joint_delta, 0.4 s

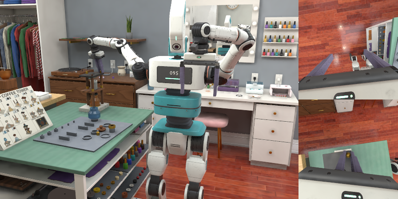R joints 55 143 -97 39 111 -94 91, -309 -705 299, -30 8 -95, 29 96 -1, 19. L joints 138 25 -123 72 -47 97 -144, 498 197 373, 0 0 -100, 0 -100 0, 128. Torso joints 391. Base. Camera 1695 383 654, -92 -31 -25, -32 95 0

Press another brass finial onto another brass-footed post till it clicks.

R495499509492502490489481 L500500500498500501499500 B500500500
